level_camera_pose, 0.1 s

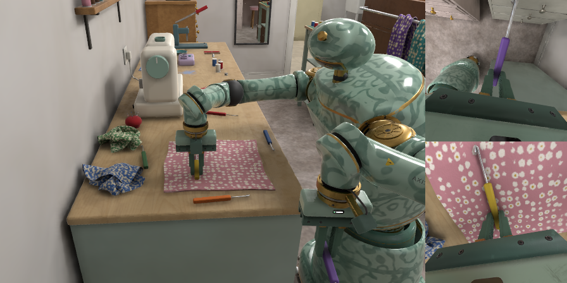R -46 536 865, 0 100 0, 100 0 5, 13. L 211 473 485, 1 100 1, -100 1 6, 13. Base. Camera 686, 0 46 89, 100 0 0
R488634466500600500600500505013 L553618371501600501400501506013 B500500500

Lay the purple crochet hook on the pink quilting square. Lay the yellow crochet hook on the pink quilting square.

R489634466500600500600500505024 L553618371501600501400501506009
